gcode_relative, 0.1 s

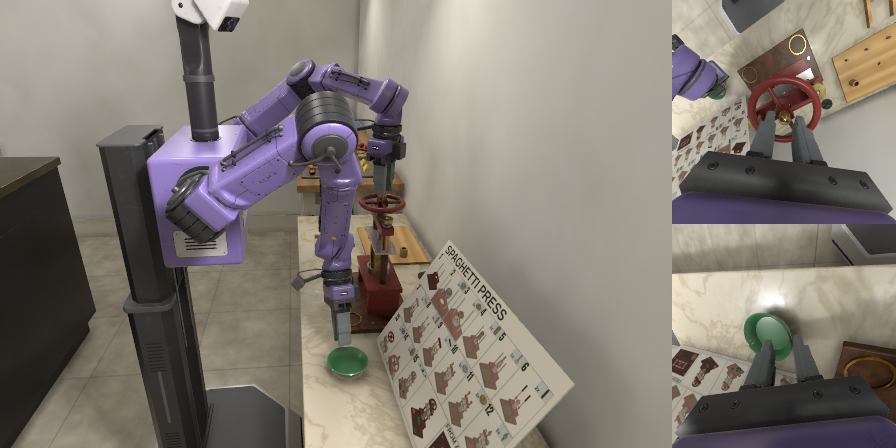R 342 -244 52, 5 -38 -92, -14 91 -39, 28. L 464 -43 333, 0 0 -100, 66 75 0, 26. Base. Camera 229 -991 673, 12 90 -41, 99 -12 1

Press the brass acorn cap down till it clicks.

T2 G91 G1 X-0.4 Y0.9 Z-4.3
